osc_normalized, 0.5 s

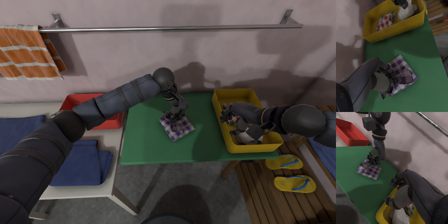R 435 -213 973, 10 13 -99, 92 37 15, 35, tips 15 22 124, 21 72 125, 4 72 125, -12 72 122, -27 74 110. L 527 -28 891, -16 27 -95, -47 83 31, 0, tips 17 -44 122, 22 -57 125, 4 -57 125, -13 -51 122, -27 -54 109. Base. Head 0 50. Camera 127 0 1417, 64 0 -77, 0 -100 0

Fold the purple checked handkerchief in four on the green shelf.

[0.000, 0.000, 0.000, 0.000, 0.000, 0.000, 0.28, 0.000, 0.000, 0.000, 0.000, 0.000, 0.000, 0.000, 0.000, 0.000, 0.000, 0.000, 0.000, 0.000, 0.000, 0.000, 0.100, -0.160, -0.134, 0.230, 0.136, 0.033, 0.99, 0.000, 0.000, 0.000, 0.000, 0.000, 0.000, 0.000, 0.000, 0.000, 0.000, 0.000, 0.000, 0.000, 0.000, 0.000, 0.000, 0.000, 0.000, 0.000, 0.000]
